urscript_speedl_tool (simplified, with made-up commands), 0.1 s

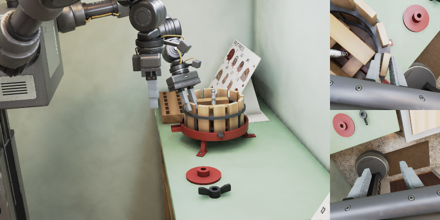R -47 346 1049, 0 100 0, 0 0 -100, 60. L 65 520 1463, 26 89 -38, -83 0 -56, 19. Base. Camera 676, -2 34 94, 100 6 0

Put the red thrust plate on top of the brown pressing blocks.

right: speedl(in_tool([0.000, 0.000, 0.000, 0.00, 0.00, 0.00]), a=5)
right: rq_move(116)
left: speedl(in_tool([0.058, 0.000, -0.112, 0.00, 0.00, 0.00]), a=5)
left: rq_move(211)
set_base([0.000, 0.000, 0.00])
